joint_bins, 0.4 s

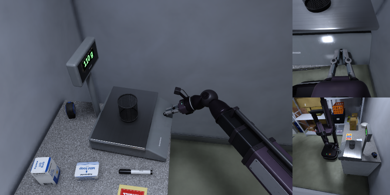R joints -32 60 60 49 -62 112, 562 479 88, 3 81 -58, 100 -4 0, 6. Torso joints 572. Camera -65 496 830, 68 9 -72, 13 -99 -1

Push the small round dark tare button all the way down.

146 115 115 165 122 101 255 128
